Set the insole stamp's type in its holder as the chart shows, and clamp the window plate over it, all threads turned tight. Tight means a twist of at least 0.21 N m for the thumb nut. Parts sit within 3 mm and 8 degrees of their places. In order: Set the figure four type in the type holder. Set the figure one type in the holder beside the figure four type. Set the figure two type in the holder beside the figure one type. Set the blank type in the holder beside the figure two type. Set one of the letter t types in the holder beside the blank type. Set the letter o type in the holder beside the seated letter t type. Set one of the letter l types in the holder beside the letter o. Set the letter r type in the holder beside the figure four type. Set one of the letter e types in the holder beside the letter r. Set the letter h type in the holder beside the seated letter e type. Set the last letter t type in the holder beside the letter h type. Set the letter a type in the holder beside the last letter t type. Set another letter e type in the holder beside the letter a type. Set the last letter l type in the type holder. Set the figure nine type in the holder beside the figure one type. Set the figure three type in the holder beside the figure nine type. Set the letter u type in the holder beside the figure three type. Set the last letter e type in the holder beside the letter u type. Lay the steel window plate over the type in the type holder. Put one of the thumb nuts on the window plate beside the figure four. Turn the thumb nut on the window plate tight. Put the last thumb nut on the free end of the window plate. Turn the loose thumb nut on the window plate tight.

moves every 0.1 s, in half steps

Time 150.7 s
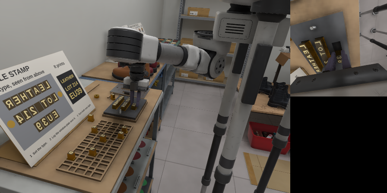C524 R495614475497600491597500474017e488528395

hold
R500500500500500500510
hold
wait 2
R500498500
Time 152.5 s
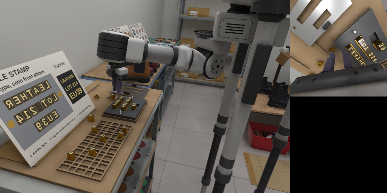C524 R469609501500600498571499429024e478534414

R474514526504516499500
R487508512502508499500
R495504503
hold
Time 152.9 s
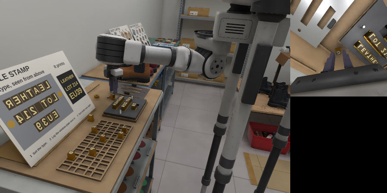C524 R466611505501600500565499424024e477536417

hold
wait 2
R500508500
R501518502500496500500
R501526502
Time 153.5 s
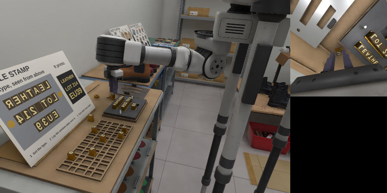C524 R466613505500600500566500425024e476537417

R502528501501496502500
R502524501501496502500
R501514502500496500476
R500506500
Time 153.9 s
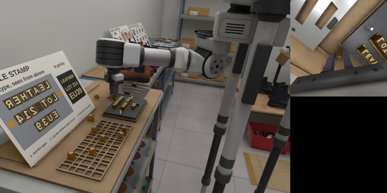C524 R466617506500600500568500427024e476539418

hold
hold
hold
hold
R500498500
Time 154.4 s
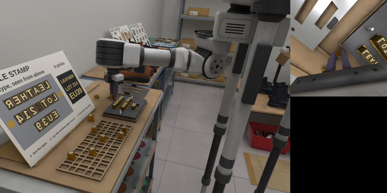C524 R466618505500600500568500427017e476539418

R500484500
R501466498
R512446491500494500500
R524436481500486500500
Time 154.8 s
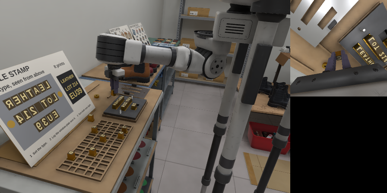C524 R467611505500600500569500428017e477536416

R547450465500476500500
R566472452500466500500
R579488440500458500500
R586496436500456500500
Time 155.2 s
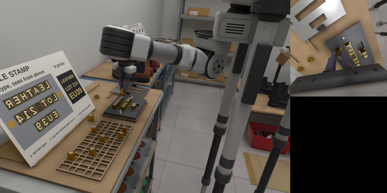C524 R480604495499600500585501447017e482529405

R581508437500458500500e534494441
R568520445499464498500e528504451
R549530458499474498500
R530532471499484498500
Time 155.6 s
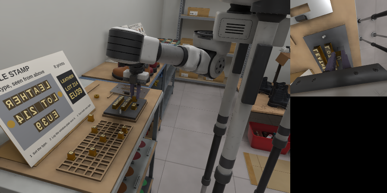C524 R495608482500600500596500472017e489528395

R513524486500492500500
R502516493
hold
hold
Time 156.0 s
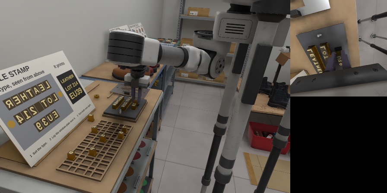C524 R496611480500600500597500474017e489530393

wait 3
R500502500
R502504499
R500504500
R498504499
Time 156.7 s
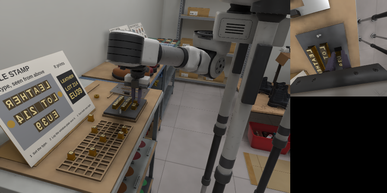C524 R496612480499600500597500474017e489530393

R499502498
R503502497
R501502498
R498504499
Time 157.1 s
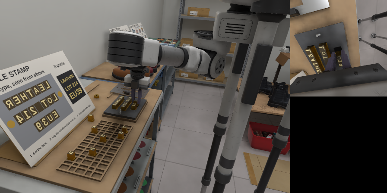C524 R496613480499600500597501474017e489530393

R498506499
R499506498
R501508496
R499510496
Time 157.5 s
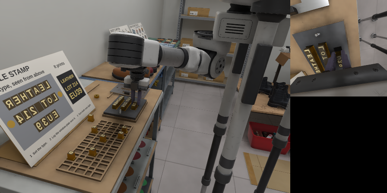C524 R496614479500600500597500474017e489531392

R499508496
hold
hold
R500500500500500500500
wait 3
R500500500500500500510
hold
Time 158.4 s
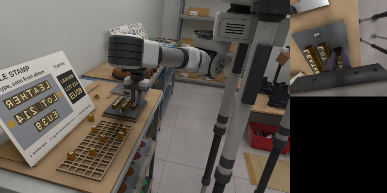C524 R496615479500600501597501474017e489532392

hold
hold
hold
hold
R499496498
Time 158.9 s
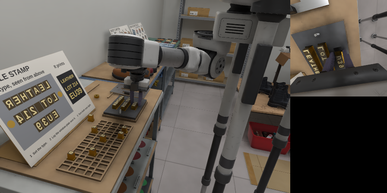C524 R496615479500600501597500474027e489532392

R499484498
R497472495500504500500
R487460489500512500500
R472460480500526500503
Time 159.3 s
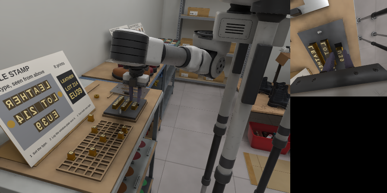C524 R494608478500600501595501468027e492528390

R453472469500546500500
R433488458500564500500
R418496447500578500500
R409500439498588501500
